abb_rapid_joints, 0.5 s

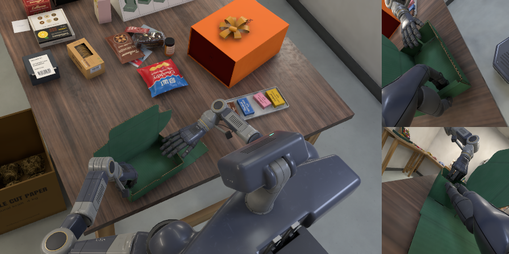R joints 41 41 -55 47 99 -89 -104, 481 -155 -5, -3 48 -88, -2 88 48, 31, tips 55 104 75, 28 146 94, 5 153 102, -18 145 97, -41 125 82. L joints 43 71 -101 85 90 -57 -49, 463 118 35, 4 18 -98, -6 98 18, 8, tips 16 -36 123, 23 -58 124, 6 -60 122, -10 -44 56, -22 -42 51. Torso joints 691. Base. Camera -178 476 1496, 41 -41 -82, -60 -80 10
T_ROB_R: MoveAbsJ [41.5,40.8,-54.7,46.9,98.7,-89.4,-103.8], vmax, fine, tool0;
T_ROB_R: g_MoveTo 30.9;
T_ROB_R: Set_thumb [55.1,103.7,74.7];
T_ROB_R: Set_index [27.6,145.6,93.8];
T_ROB_R: Set_middle [4.6,153.5,102.2];
T_ROB_R: Set_ring [-17.9,144.8,97.3];
T_ROB_R: Set_little [-40.8,125.5,81.7];
T_ROB_L: MoveAbsJ [43.2,70.9,-101.4,85.5,89.7,-56.6,-49.0], vmax, fine, tool0;
T_ROB_L: g_MoveTo 8.0;
T_ROB_L: Set_thumb [16.1,-36.0,122.5];
T_ROB_L: Set_index [23.2,-58.4,124.1];
T_ROB_L: Set_middle [6.2,-59.7,122.5];
T_ROB_L: Set_ring [-9.9,-43.7,56.0];
T_ROB_L: Set_little [-21.9,-42.1,51.1];
Set_torso [690.5];
Set_base [0.0,0.0,0.0];

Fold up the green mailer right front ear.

T_ROB_R: MoveAbsJ [40.1,41.6,-55.3,45.0,97.8,-89.1,-102.2], vmax, fine, tool0;
T_ROB_R: g_MoveTo 29.8;
T_ROB_R: Set_thumb [55.1,103.6,74.8];
T_ROB_R: Set_index [26.5,142.6,97.9];
T_ROB_R: Set_middle [4.7,153.4,102.2];
T_ROB_R: Set_ring [-18.0,145.0,97.2];
T_ROB_R: Set_little [-40.8,111.9,95.2];
T_ROB_L: MoveAbsJ [43.1,70.5,-101.3,84.5,90.0,-56.5,-49.7], vmax, fine, tool0;
T_ROB_L: g_MoveTo 0.0;
T_ROB_L: Set_thumb [16.1,-51.0,117.5];
T_ROB_L: Set_index [22.2,-51.5,122.1];
T_ROB_L: Set_middle [6.2,-58.0,121.4];
T_ROB_L: Set_ring [-9.9,-42.8,56.6];
T_ROB_L: Set_little [-21.6,-42.1,51.1];
Set_torso [689.5];
Set_base [0.2,0.1,0.0];
